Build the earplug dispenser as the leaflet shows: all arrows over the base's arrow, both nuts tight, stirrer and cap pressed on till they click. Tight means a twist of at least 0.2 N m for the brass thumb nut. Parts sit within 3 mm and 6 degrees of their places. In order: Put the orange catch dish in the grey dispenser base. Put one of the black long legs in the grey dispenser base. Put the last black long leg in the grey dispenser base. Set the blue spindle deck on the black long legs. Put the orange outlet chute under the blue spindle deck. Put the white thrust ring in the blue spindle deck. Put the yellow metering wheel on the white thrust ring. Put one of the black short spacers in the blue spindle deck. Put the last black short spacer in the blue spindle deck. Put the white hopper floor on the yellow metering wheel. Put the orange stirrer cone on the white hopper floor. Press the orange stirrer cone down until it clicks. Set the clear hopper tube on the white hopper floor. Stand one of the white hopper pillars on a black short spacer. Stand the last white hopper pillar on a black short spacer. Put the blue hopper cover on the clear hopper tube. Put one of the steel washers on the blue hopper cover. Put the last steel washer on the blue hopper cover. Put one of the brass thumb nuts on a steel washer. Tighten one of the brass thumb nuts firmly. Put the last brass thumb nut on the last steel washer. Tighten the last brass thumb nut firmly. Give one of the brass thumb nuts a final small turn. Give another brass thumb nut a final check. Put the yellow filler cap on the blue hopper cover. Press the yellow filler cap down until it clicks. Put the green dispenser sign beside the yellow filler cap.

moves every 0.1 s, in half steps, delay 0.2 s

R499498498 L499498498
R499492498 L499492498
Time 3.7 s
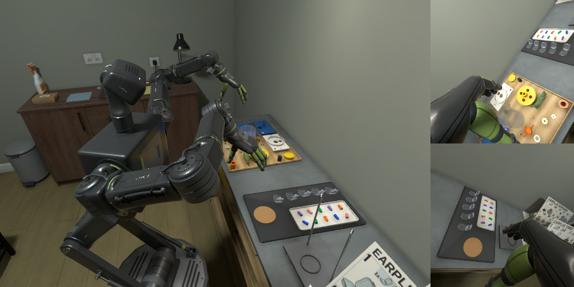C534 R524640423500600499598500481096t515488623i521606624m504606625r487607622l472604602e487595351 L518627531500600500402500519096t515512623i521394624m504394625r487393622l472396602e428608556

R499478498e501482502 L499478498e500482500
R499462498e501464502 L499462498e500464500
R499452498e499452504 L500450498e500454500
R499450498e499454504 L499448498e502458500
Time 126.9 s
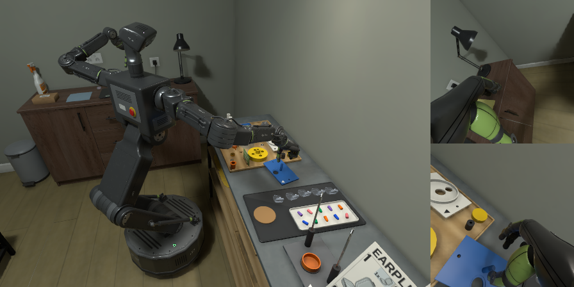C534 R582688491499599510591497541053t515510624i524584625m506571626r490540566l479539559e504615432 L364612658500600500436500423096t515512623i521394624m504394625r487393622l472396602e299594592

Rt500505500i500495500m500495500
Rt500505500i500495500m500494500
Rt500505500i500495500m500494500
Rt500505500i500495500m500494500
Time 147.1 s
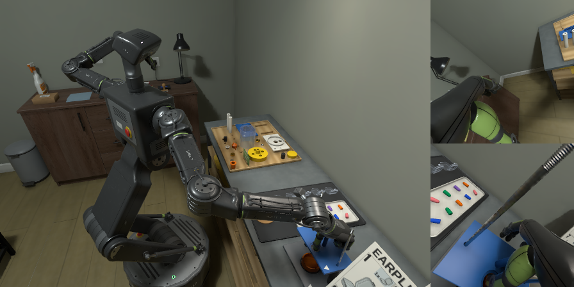C534 R587682370501600499597500524076t515501624i524592626m506592625r490541566l478539558e490625369 L393612617500600500427500432096t515512623i521394624m504394625r487393622l472396602e321594560

R500446502
R500442502
R500448502
R501460504
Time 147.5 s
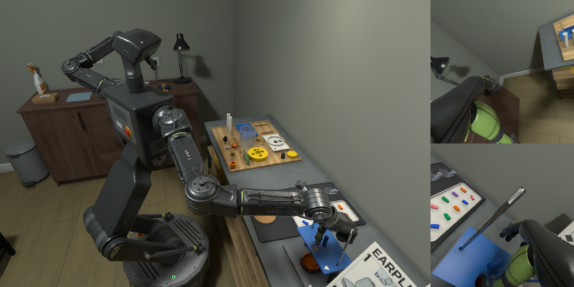C534 R587672370501600499597499524076t515501624i524592626m506592625r490541566l479539560e489623368 L393612617500600500427500432096t515512623i521394624m504394625r487393622l472396602e321594560

R501476504
hold
R500498502
hold
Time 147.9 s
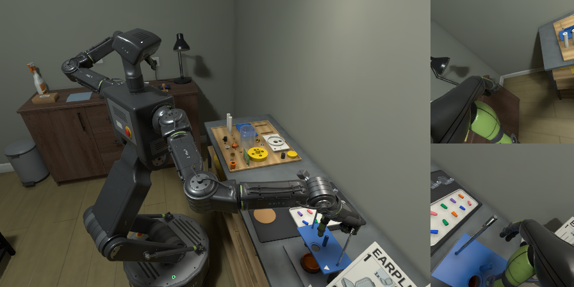C534 R587665370501600499597499524076t515501624i524592626m506592625r490541566l479539560e490622368 L393612617500600500427500432096t515512623i521394624m504394625r487393622l472396602e321594560

R503498504t500506500i500496500m500494500
R508494513t500512500i500490500m500488500
R517490523t500512500i500490500m500488500
R527484538t500510500i500490500m500494500
R535478548t500503500i500496500m500495500
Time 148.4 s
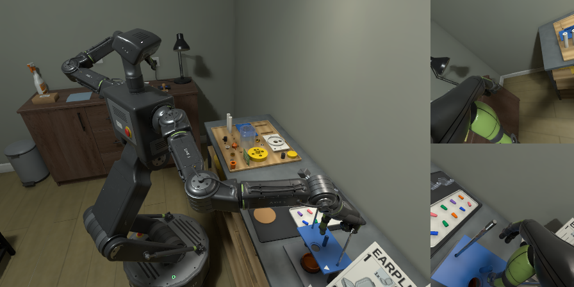C534 R589664372501600499597500524058t515511624i524584626m506582625r490541566l479539560e491621369 L393612617500600500427500432096t515512623i521394624m504394625r487393622l472396602e321594560

R544474561t500503500i500496500
R550472572
R548472585t500511499i500493499m500494499r500500498l500500498e550492527
R542476594t500504499i500497499m500497499r500499499l500499500
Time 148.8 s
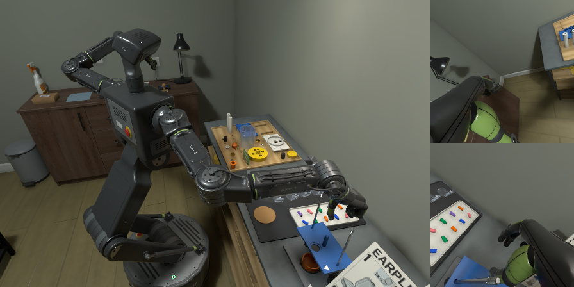C534 R598659384500600499597500524048t515515624i524579626m506578625r490541566l479539560e500617373 L393612617500600500427500432096t515512623i521394624m504394625r487393622l472396602e321594560

R525486601t500499500i500500499m500501500r500499500
R504498607i500503500l500500501
R481510603
R463518598
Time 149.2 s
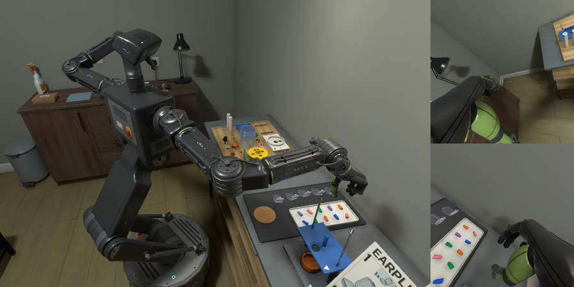C534 R604657405500600499597500524044t515518624i524577625m506577625r490540566l479539559e508615377 L394612617500600500427500432096t515512623i521394624m504394625r487393622l472396602e321594560

R452524594502500498500
R450526595
R450528593
R450528593
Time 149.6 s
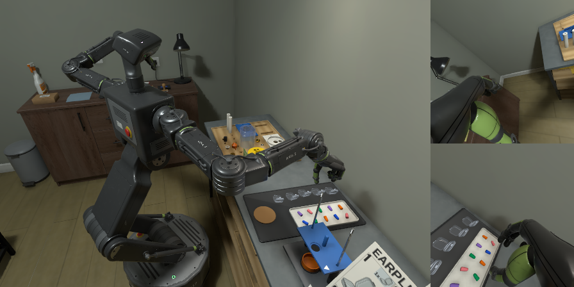C534 R593663428502600499597498524046t515516624i524578625m506578625r490540566l479539559e507615377 L393612617500600500427500432096t515512623i521394624m504394625r487393622l472396602e321594560

R450528593
R448528593
R446528591500500500500
R445528589
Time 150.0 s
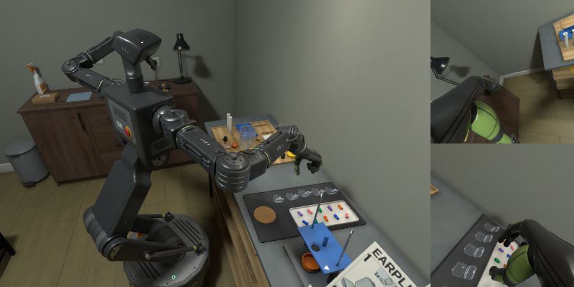C534 R584668446502600500597498524046t515516624i524578625m506578625r490540566l479539559e512613380 L393612617500600500427500432096t515512623i521394624m504394625r487393622l472396602e321594560

R443528586
R438526583
R431526578502502500500
R424526575
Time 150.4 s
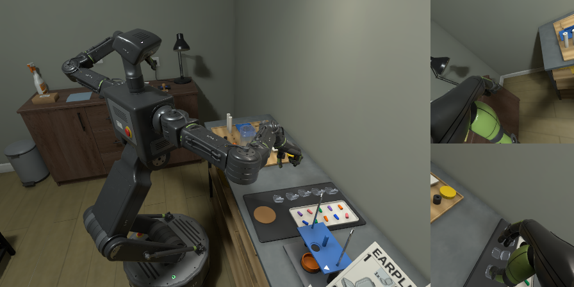C534 R569675467503600500597498523046t515516624i524578625m506578625r490540566l479539559e520613387 L393612617500600500427500432096t515512623i521394624m504394625r487393622l472396602e321594560

R419524570500500500500e545496557 Le500500500
R417522566
R418520562
R414524563
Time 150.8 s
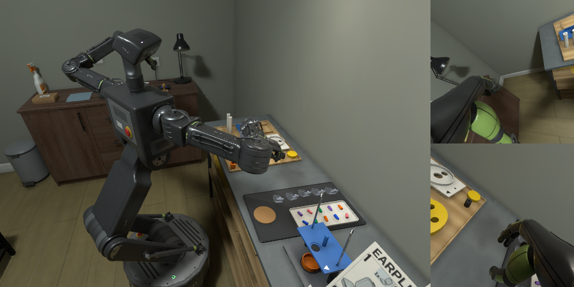C534 R554679480503600500597497523046t515516624i524578625m506578625r490540566l479539559e529613399 L393612617500600500427500432096t515512623i521394624m504394625r487393622l472396602e321594560

R414522563
R416522560e539516609
R420524553e530516608
R427524544
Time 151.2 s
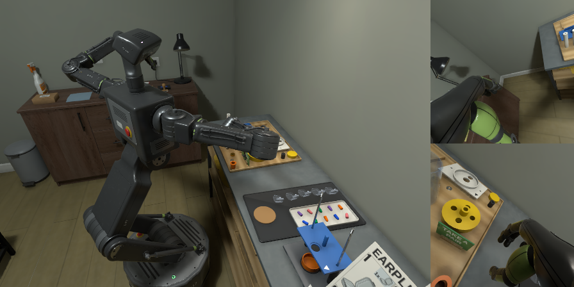C534 R533685495503600500597497523046t515516624i524578625m506578625r490540566l479539559e539616419 L393613617500600500427500432096t515512623i521394624m504394625r487393622l472396602e321594560

R436522530
R448522518
R462520505
R477516494
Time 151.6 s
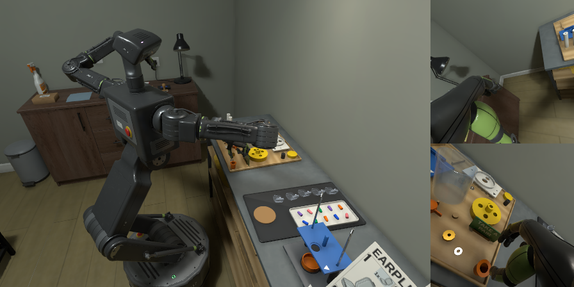C534 R521690501503600500597497523046t515516624i524578625m506578625r490540566l479539559e542622437 L393613618500600500427500432096t515512623i521394624m504394625r487393622l472396602e321594560

R490508492
hold
hold
hold
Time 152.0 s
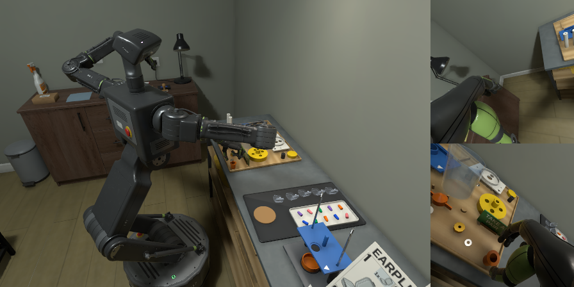C534 R518692500503600500597497523046t515516624i524578625m506578625r490540566l479539559e541624439 L393613617500600500427500432096t515512623i521394624m504394625r487393622l472396602e321594560

hold
hold
R502500498
R501502496
R501502494
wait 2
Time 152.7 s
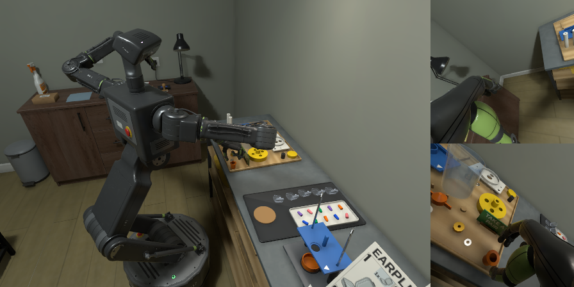C534 R518692500503600500597497523046t515516624i524578625m506578625r490540566l479539559e541624439 L393613617500600500427500432096t515512623i521394624m504394625r487393622l472396602e321594560

R500508500
R500518498
R500526498e501508504
R502528498
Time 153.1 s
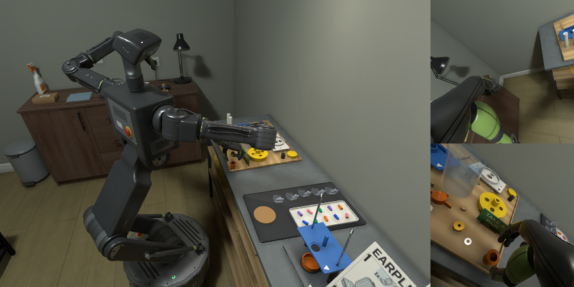C534 R518694500503600500597497523046t515516624i524578625m506578625r490540566l479539559e541625439 L393613617500600500427500432096t515512623i521394624m504394625r487393622l472396602e321594560

R502522500
R500516498
hold
hold
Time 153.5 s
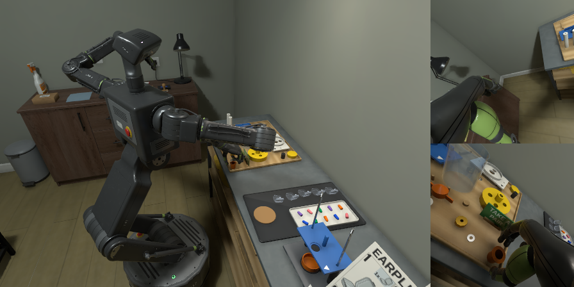C534 R518700499503600500597497523046t515516624i524578625m506578625r490540566l479539559e541628440 L393613617500600500427500432096t515512623i521394624m504394625r487393622l472396602e321594560

R502498500
hold
Rt500506500i500496500m500495500
hold
Ri500496500m500495500
Rt500504500i500496500m500495500
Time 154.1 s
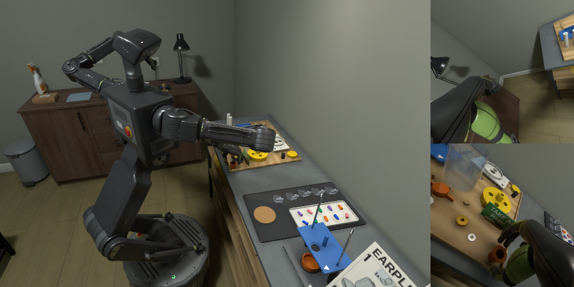C534 R518699500503600500597497523039t515520624i524575625m506574625r490540566l479539559e541628440 L393613617500600500427500432096t515512623i521394624m504394625r487393622l472396602e321594560

Rt500504500i500496500m500495500
Ri500496500m500495500
Rt500504500i500496500m500495500
Rt500504500i500496500m500495500
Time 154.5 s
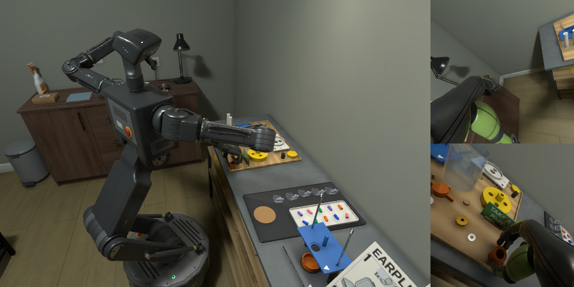C534 R518699499503600500597497523030t515524624i524570625m506569625r490540566l479539559e541628440 L393613617500600500427500432096t515512623i521394624m504394625r487393622l472396602e321594560

Rt500499500i500496501m501500500
Ri500496500
Rt500504499i500500499m500497499
Rt500511498i500499499m500495498r500501498l500500499
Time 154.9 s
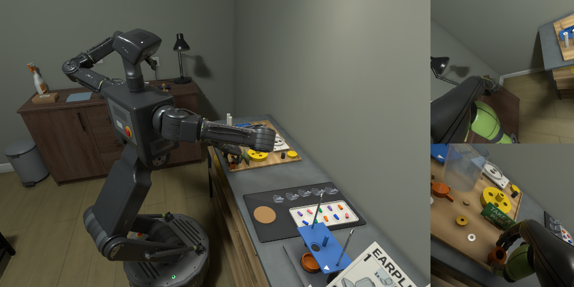C534 R518699499503600500597497523029t515523625i524566626m507568626r490540566l479539559e541628440 L393613617500600500427500432096t515512623i521394624m504394625r487393622l472396602e321594560

Rr500500497l501500497
Rm500495499
Ri499497499m499494498r500500497
Rr500500497l501500498
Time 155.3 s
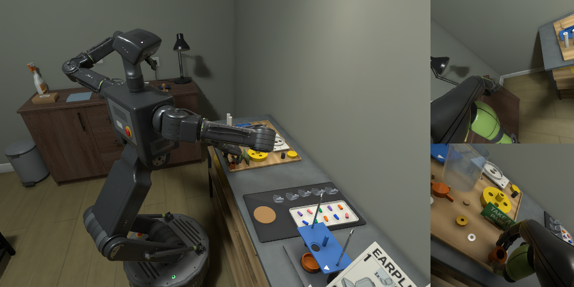C534 R518699499503600500597497523026t515527624i524567625m507567626r490540564l479539557e541628440 L393613617500600500427500432096t515512623i521394624m504394625r487393622l472396602e321594560

Rm500493498l500500498
Rt500508498r500500497l500500498
R502490502l500500498
R505478505i500497500r500501497l500501498
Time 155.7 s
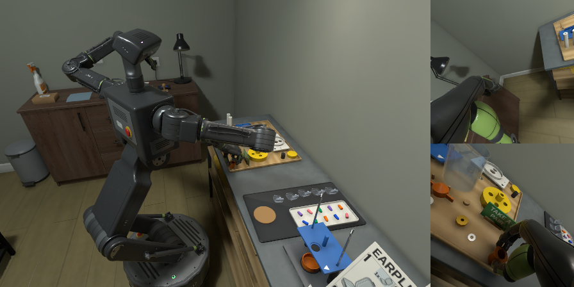C534 R518699499503600500597497523023t515528624i523566625m507566626r490540560l479539555e541628440 L393613617500600500427500432096t515512623i521394624m504394625r487393622l472396602e321594560

R513468514500502500500l500501498
R524462522500504500500t500508498r500501498l500501498
R540450519500508500500m499493497e505464495
R554438504500512500500t500509498r499501499l500501499e504456477
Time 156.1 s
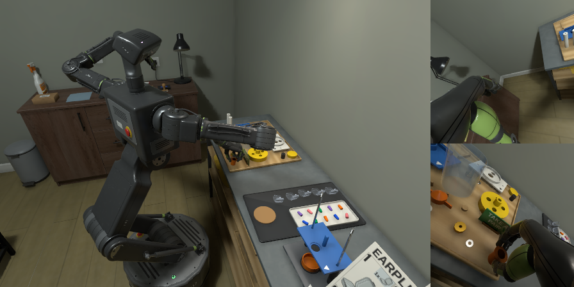C534 R521693503503600500598497522023t515528624i524566625m507566626r490541558l479540552e541624440 L393613617500600500427500432096t515512623i521394624m504394625r487393622l472396602e321594560

R561434477500516500500l500501499e502454445
R562436448500518500500r500501499e494460422
R558442428500520500500e486468405
R554448421500520500500i500498499m500496499r500501499e479476400
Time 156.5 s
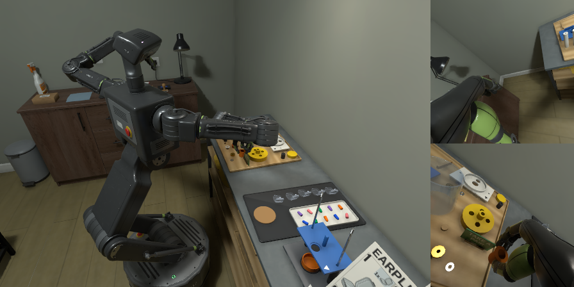C534 R534679497503600499600497509019t516530624i523565625m506564625r490542557l478541551e541615430 L393613617500600500427500432096t515512623i521394624m504394625r487393622l472396602e321594560

R552450419500520500500t500505499e468480404
R554450419500520500500
R554450419500520500500
R556450418500520500500t500506499r500501500
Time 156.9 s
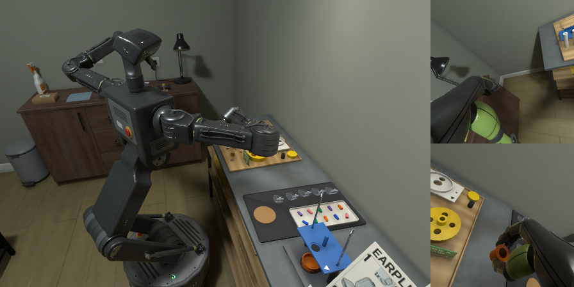C534 R546668479503600499600497494019t516530624i524564624m506564625r490542556l478541551e535611408 L393612617500600500427500432096t515512623i521394624m504394625r487393622l472396602e321594560

R554450419498520500500
R554450419498520500500
R554450421500520498500
R552452419500520498500
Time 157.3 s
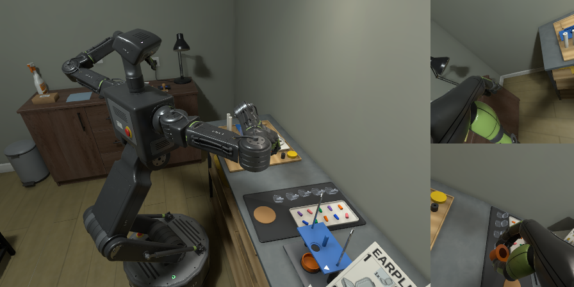C534 R556658464502600499598498481019t516530624i524564624m506564625r490543556l478541551e525611392 L393612617500600500427500432096t515512623i521394624m504394625r487393622l472396602e321594560

R545460412500522500500t500507498m500495499
R535468404498524500500t500506498
R520482399498526500500t500507498
R507494395500528498500e441522456
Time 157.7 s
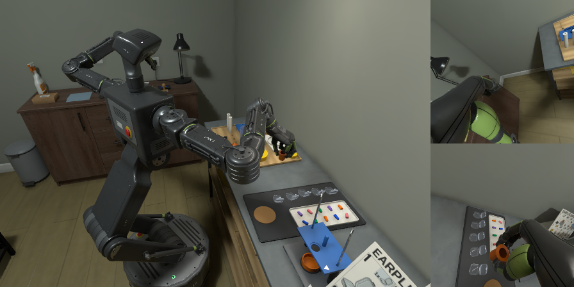C534 R566649442502600498593498463019t516530624i524565624m506564625r490543556l478541551e515613382 L393612617500600500427500432096t515512623i521394624m504394625r487393622l472396602e321594560

R493506396500528498500t500506499e435530455
R483516395500526500500
R479520398498526500500
R479520398498526500500
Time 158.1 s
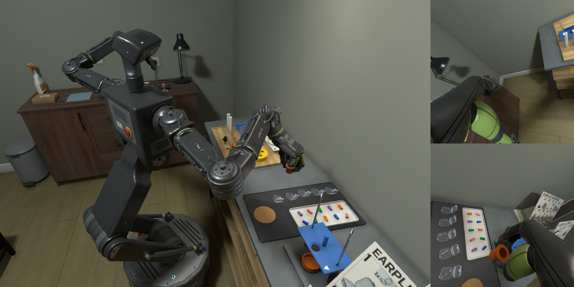C534 R564651419502600498583497445019t516530624i524565624m506564625r490543556l478541551e501618373 L393612617500600500427500432096t515512623i521394624m504394625r487393622l472396602e321594560

R481518398498526500500t500507498m500495498e428520473
R481520398500526500500t500506498i499499500
R485522399500526500500
R494526399498524500500
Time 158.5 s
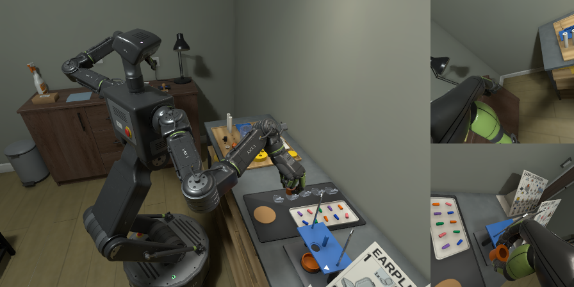C534 R559656396501600498571497430019t516530624i523565625m506564625r490543556l478541551e485622367 L393612617500600500427500432096t515512623i521394624m504394625r487393622l472396602e321594560

R513532404498520500500i500498500e471508495
R533538413498516500500e492508499
R548542428500512500500e511502502
R557540445t500508498i500498499e525500505
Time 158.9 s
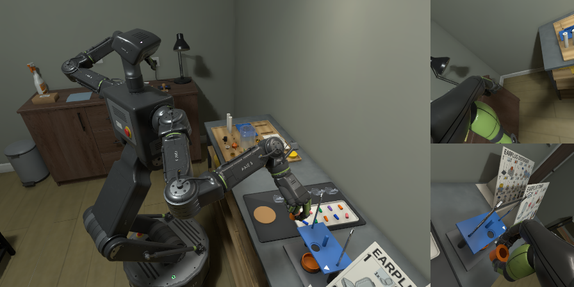C534 R561662378501600497561497421019t516530624i523565625m506564625r490543556l478541551e477624365 L393612617500600500427500432096t515512623i521394624m504394625r487393622l472396602e321594560

R554534463498502498500t500509498i500497499m500494497
R548526475
R536518485t500510498m500493498
R525512491m500493498
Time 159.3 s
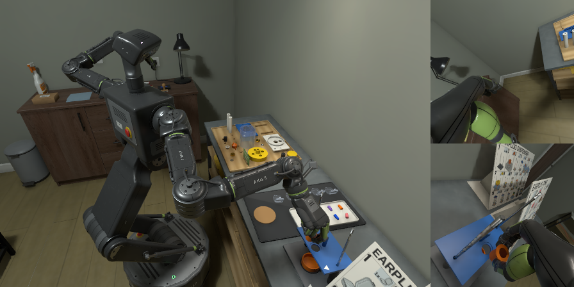C534 R573670368501600497559497419019t516530624i524564625m506564625r490543556l478541551e484623367 L393612617500600500427500432096t515512623i521394624m504394625r487393622l472396602e321594560

R514504497t500508498i499498500m500494498
Rt500506499i499499500m500495498
hold
hold
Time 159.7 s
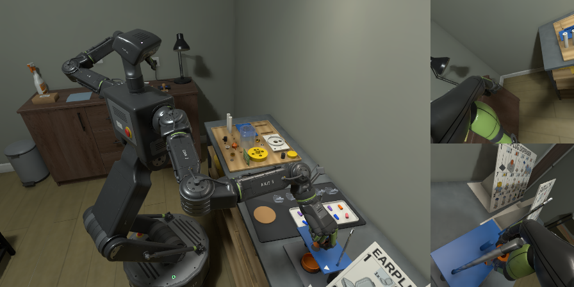C534 R576672367501600497559497419019t516531624i523565625m506564625r490543556l478541551e486623367 L393612617500600500427500432096t515512623i521394624m504394625r487393622l472396602e321594560

Rt500506498
hold
R501500504
R499498506
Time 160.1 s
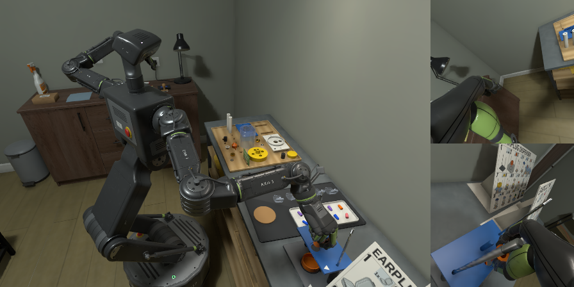C534 R576672367501600497559497419019t516530624i523565625m506564625r490543556l478541551e486623367 L393612617500600500427500432096t515512623i521394624m504394625r487393622l472396602e321594560

hold
R500498502
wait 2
R502500502
R502504502498500502500
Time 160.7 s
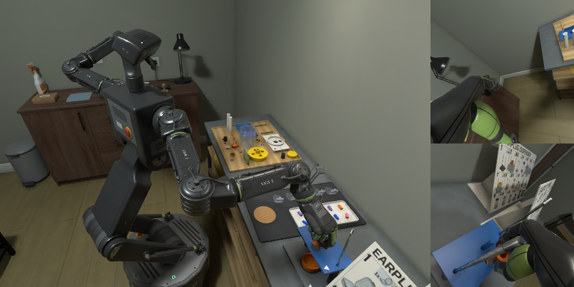C534 R575672367501600497559497419019t516530624i523565625m506564625r490543556l478541551e486623367 L393612617500600500427500432096t515512623i521394624m504394625r487393622l472396602e321594560

R501508504496500503500
R501508504494500501500
R500508502494500501500
R500508502496500503500
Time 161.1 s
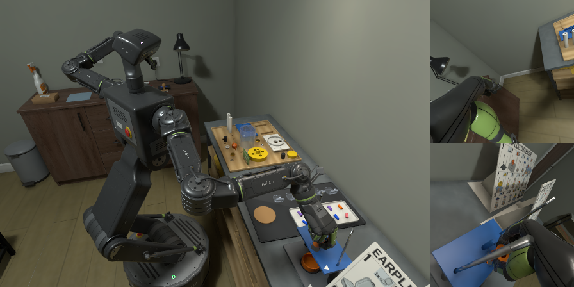C534 R576673367500600494559495420019t516530624i523565625m506564625r490543556l478541551e487622367 L393612617500600500427500432096t515512623i521394624m504394625r487393622l472396602e321594560

R502508502496500503500
R503506504496500503500
R501506504496500501500
R500508502
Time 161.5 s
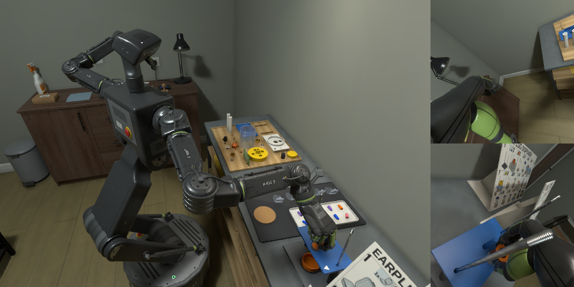C534 R576675367498600491559494420019t516530624i523565625m506564625r490543556l478541551e488622368 L393612617500600500427500432096t515512623i521394624m504394625r487393622l472396602e321594560

R500508502
R500508502
R500508502
R502508502
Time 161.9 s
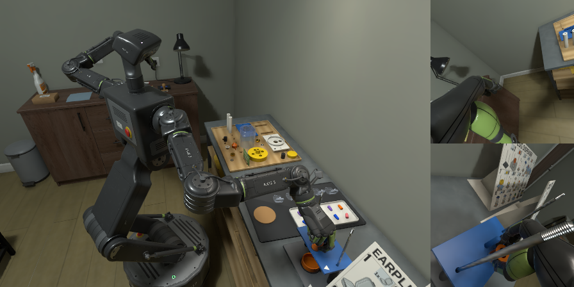C534 R576677367498600490559493420019t516530624i523565625m506564625r490543556l478541551e489622368 L393612617500600500427500432096t515512623i521394624m504394625r487393622l472396602e321594560

R502504502
R500502502
hold
hold
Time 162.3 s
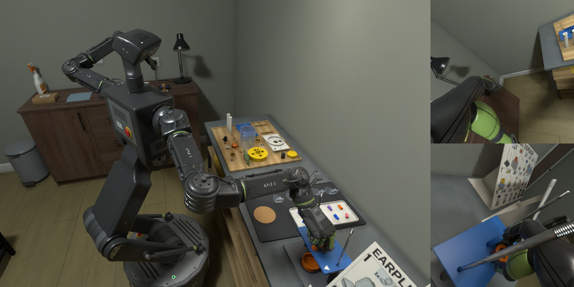C534 R576678367499600490559493420019t516530624i523565625m506564625r490543556l478541551e489622368 L393612617500600500427500432096t515512623i521394624m504394625r487393622l472396602e321594560

hold
R500504502
R500510502
R500508502
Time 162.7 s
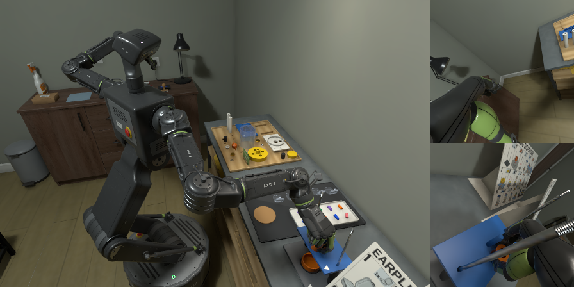C534 R576679367498600490559493420019t516530624i523565625m506564625r490543556l478541551e489622368 L393612617500600500427500432096t515512623i521394624m504394625r487393622l472396602e321594560

hold
Rt500507498i500499500m500494497
Rt500508498i500498500m500493497
R502500502t500510498i500497500
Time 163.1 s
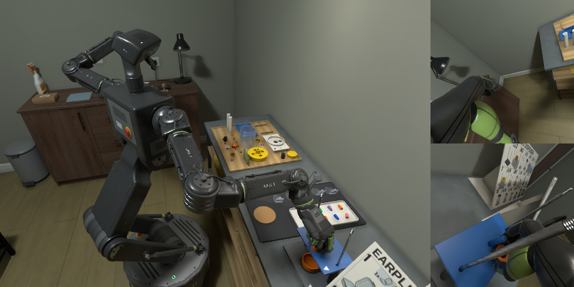C534 R575680367499600490559493420019t516530624i523565625m506564625r490543556l478541551e489622368 L393612617500600500427500432096t515512623i521394624m504394625r487393622l472396602e321594560

Rm500493497
hold
Ri500498499
Rt500508498m500494498
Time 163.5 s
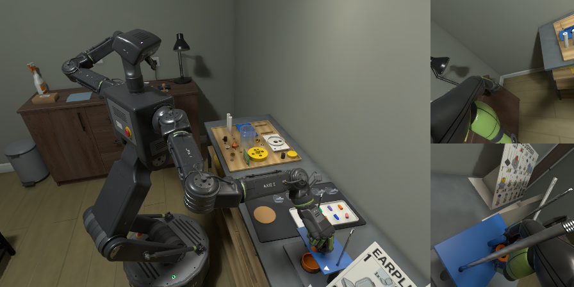C534 R576680367499600490559493420019t516530624i523564625m506563625r490543556l478541551e489622368 L393612617500600500427500432096t515512623i521394624m504394625r487393622l472396602e321594560

Rt500503499i500499500m500497499
Rt500499500i500501500m500501500
Rt500497500i500503501m500503500
Rt500496500i500506500m500505500
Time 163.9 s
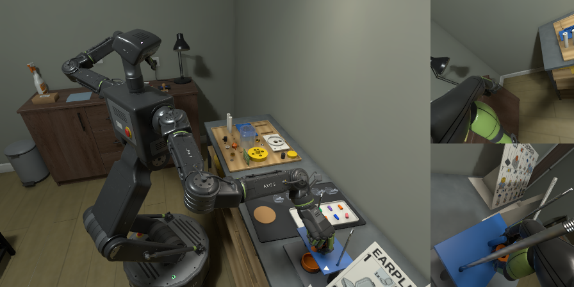C534 R576680367499600490559493420021t515529624i524564625m506565625r490543556l478541551e489622368 L393612617500600500427500432096t515512623i521394624m504394625r487393622l472396602e321594560

Rt500489500i500512500m500511500r500498503l500500502
Rt500487500i500513500r500497504l500499503
Rt500488500i500512500m500506500r500498506l501498506
Rt500492500i500508500
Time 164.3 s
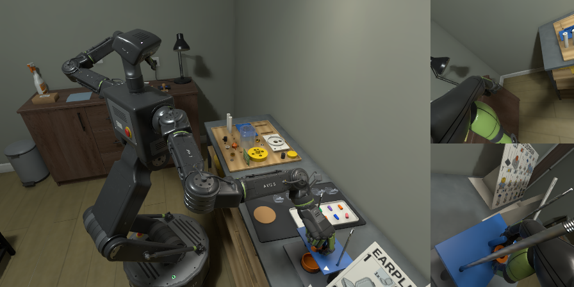C534 R576680367499600490559493420038t515521624i523574625m506574625r490541558l478541553e489622368 L393612617500600500427500432096t515512623i521394624m504394625r487393622l472396602e321594560

Rt500495500r500500503l500500503
Rt500499500i500505500r500500504l500499503
Rt500507500i500498501m500498500r500500503
Rt501513499i500494500m500496499r500501500l501500500
